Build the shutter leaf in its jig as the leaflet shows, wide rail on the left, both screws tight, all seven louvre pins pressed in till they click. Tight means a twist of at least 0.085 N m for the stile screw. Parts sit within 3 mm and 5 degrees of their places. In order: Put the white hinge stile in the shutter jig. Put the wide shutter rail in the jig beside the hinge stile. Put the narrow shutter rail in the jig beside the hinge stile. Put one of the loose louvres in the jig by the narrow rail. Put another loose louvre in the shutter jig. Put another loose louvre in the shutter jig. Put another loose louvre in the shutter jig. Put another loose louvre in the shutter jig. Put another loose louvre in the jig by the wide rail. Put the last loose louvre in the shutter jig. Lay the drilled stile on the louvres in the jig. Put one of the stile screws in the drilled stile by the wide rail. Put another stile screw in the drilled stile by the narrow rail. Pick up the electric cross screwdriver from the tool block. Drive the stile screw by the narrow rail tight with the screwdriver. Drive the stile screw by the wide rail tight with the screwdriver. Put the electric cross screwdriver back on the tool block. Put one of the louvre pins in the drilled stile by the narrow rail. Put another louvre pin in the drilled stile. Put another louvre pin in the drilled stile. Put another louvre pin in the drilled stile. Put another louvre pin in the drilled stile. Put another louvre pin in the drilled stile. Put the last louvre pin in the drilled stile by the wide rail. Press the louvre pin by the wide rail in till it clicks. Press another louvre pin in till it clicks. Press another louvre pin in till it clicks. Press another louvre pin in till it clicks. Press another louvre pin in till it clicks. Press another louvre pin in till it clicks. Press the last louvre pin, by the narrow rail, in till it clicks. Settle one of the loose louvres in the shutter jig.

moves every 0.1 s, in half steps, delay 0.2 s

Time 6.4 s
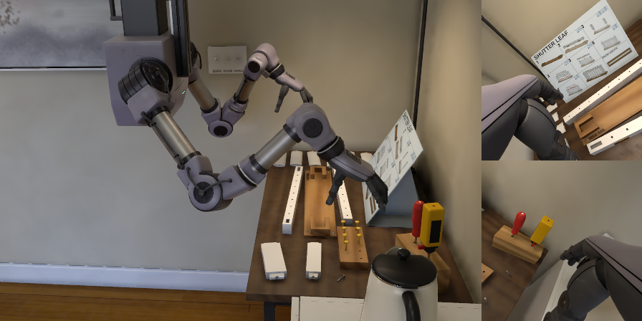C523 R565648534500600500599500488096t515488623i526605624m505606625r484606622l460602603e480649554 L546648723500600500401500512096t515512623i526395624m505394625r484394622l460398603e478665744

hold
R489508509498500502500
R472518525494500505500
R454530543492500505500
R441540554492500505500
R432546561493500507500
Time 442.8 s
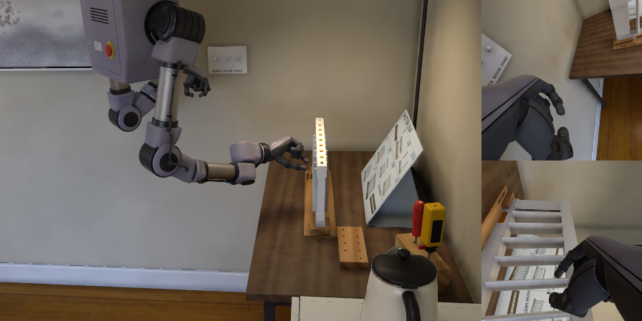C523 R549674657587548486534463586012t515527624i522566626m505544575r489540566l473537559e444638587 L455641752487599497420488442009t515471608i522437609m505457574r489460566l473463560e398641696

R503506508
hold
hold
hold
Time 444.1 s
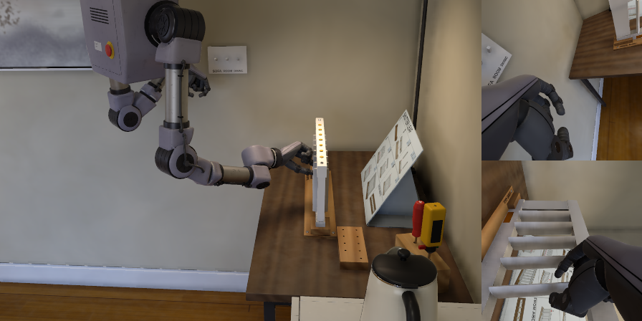C523 R557679659586550490531464588012t515527624i522566626m505544575r489540566l473537559e454639587 L455641752487599497420488442009t515471608i522437609m505457574r489460566l473463560e398641696

hold
Rt500504500i499495500
R498502500500502500500t500505500i499494500
Rt500505500i499494500
Rt500504500i499493499
Rt500504500i499493499
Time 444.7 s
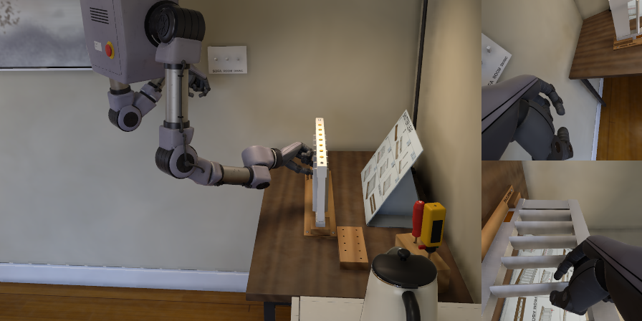C523 R557680659586550490532463588006t515531624i522561626m505544575r489540566l473537559e455639588 L455641752487599497420488442009t515471608i522437609m505457574r489460566l473463560e398641696

Rt500504500i499494500
Rt500504500i500496500
Rt500505500i500496500
Rt501503499i500496498m500500499r500500499
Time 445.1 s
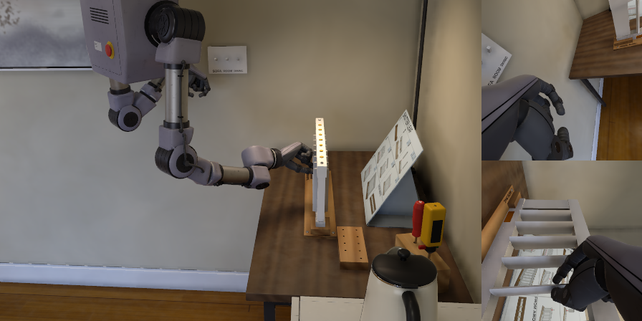C523 R557680659586550490532464588000t515535624i521554626m505544575r489540566l473537559e454639588 L455641752487599497420488442009t515471608i522437609m505457574r489460566l473463560e398641696

Rt501503499i500495498m500500497r500500497l500501498
Rt501506498i499493497l500500498
Ri500494498m500500497r500500497l500500497
Rm500500497r500500497l500500498
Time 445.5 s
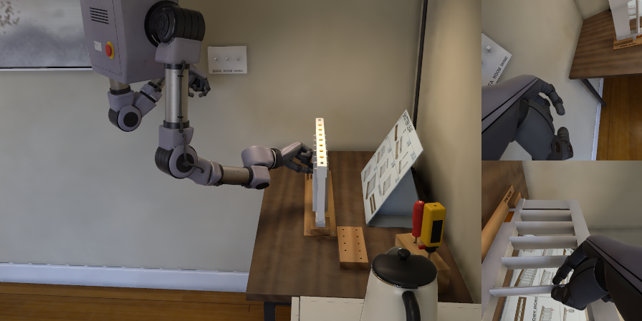C523 R557680659586550490532464588000t515536625i521553626m505544573r489540565l473538558e454639588 L455641752487599497420488442009t515471608i522437609m505457574r489460566l473463560e398641696

Rm500500497r500501498
hold
R500500502t501507498i499494498m500500498r500501499l500501499
hold
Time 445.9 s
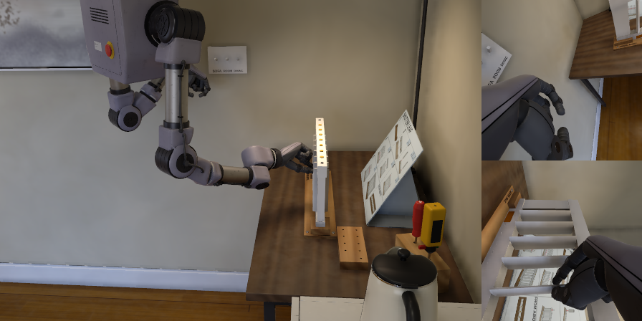C523 R557680659586550490532464588000t515536624i521552626m505544569r489541561l473538556e454639588 L455641752487599497420488442009t515471608i522437609m505457574r489460566l473463560e398641696

R500500502r500500499l500501499
Ri499493498
hold
Rm500500499r500500499l500500499
